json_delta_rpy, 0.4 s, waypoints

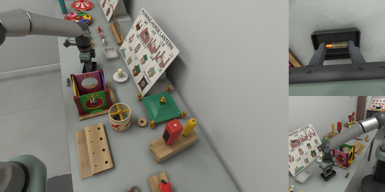R 562 -357 29, 0 0 -100, 96 -28 0, 49. Base. Camera -187 -355 684, 55 -27 -79, -35 -93 8

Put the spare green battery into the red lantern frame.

{"arm": {"position": {"x": -0.5, "y": 0.8, "z": 10.9}, "grip": 0.53}}
